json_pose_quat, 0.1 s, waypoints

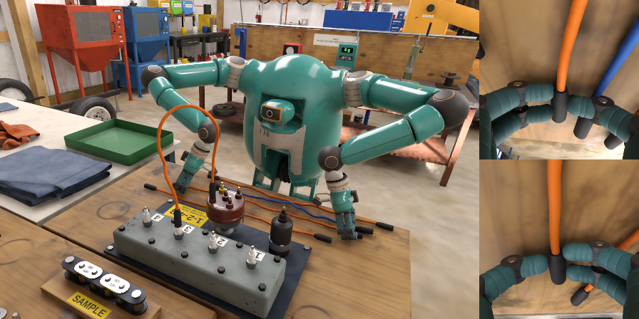R 410 -238 4, 17 -38 -91, 95 29 5, 14, tips 0 -18 130, 12 11 129, -12 14 130. L 376 329 4, 5 42 -91, -100 1 -6, 10, tips 0 15 129, 12 -12 129, -12 -13 131. Base. Camera 1149 331 576, -81 -38 -44, -45 89 4
{"right": {"position": [0.410, -0.238, 0.004], "rotation": [0.188, 0.585, 0.782, -0.105], "gripper": 0.014, "thumb": [0.000, -0.018, 0.130], "index": [0.012, 0.011, 0.129], "middle": [-0.012, 0.014, 0.130]}, "left": {"position": [0.376, 0.329, 0.004], "rotation": [0.171, -0.693, 0.688, 0.131], "gripper": 0.010, "thumb": [0.000, 0.015, 0.129], "index": [0.012, -0.012, 0.129], "middle": [-0.012, -0.013, 0.131]}, "base": [0.000, 0.000, 0.000]}

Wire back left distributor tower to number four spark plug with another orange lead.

{"right": {"position": [0.409, -0.240, 0.002], "rotation": [0.187, 0.583, 0.783, -0.109], "gripper": 0.000, "thumb": [0.000, -0.004, 0.122], "index": [0.012, 0.004, 0.126], "middle": [-0.012, 0.004, 0.125]}, "left": {"position": [0.376, 0.330, 0.002], "gripper": 0.000, "thumb": [0.000, -0.005, 0.115], "index": [0.012, 0.004, 0.119], "middle": [-0.012, 0.007, 0.119]}, "base": [-0.001, 0.000, 0.000]}
